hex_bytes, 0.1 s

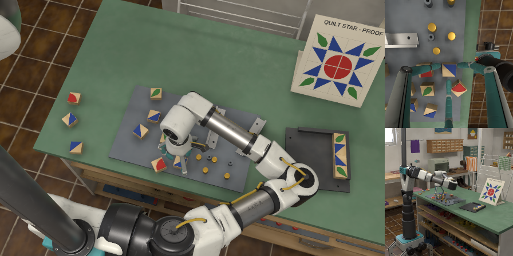R -39 1291 457, 0 100 0, -73 0 -69, 52, tips 0 -32 200, 28 16 199, -28 16 200. Base. Camera 1333, 0 91 41, 100 0 0

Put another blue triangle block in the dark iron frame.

7FF7FC81A7F6802802D878008008007EA7F7800800800800800800800
